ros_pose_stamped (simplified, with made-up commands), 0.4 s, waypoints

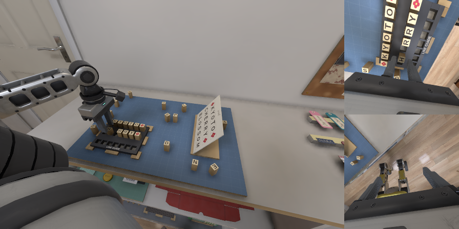R 290 -170 264, 0 0 -100, 0 -100 0, 110. L 247 468 69, 0 0 -100, -91 -42 0, 30. Base. Head 37 40. Camera 108 51 432, 61 46 -65, 60 -80 0
right_pose: {position: {x: 0.2897, y: -0.1702, z: 0.2640}, orientation: {x: -1.000, y: 0.001, z: 0.000, w: 0.000}}
right_gripper: {position: 0.1100}
left_pose: {position: {x: 0.2472, y: 0.4680, z: 0.0689}, orientation: {x: 0.842, y: -0.539, z: 0.000, w: 0.000}}
left_gripper: {position: 0.0299}
base: {forward: 0.0000, left: 0.0000, turn_left: 0.000}
head: {pan: 0.648, tilt: 0.702}

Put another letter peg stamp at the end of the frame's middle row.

left_pose: {position: {x: 0.2758, y: 0.4994, z: 0.0870}, orientation: {x: 0.855, y: -0.518, z: 0.001, w: 0.000}}
